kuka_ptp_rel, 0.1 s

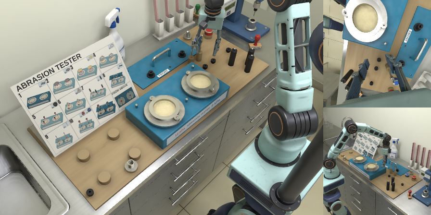R joints 31 29 12 91 -6 62 -139, 511 -197 167, -1 1 -100, 85 52 0, 60. Torso joints 426. Base. Camera -91 670 1002, 46 -46 -76, -70 -72 1

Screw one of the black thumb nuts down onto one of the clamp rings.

PTP_REL {A1 1.31, A2 2.59, A3 -0.44, A4 -4.28, A5 -0.03, A6 1.93, A7 -1.49}
GRIP(51.8)
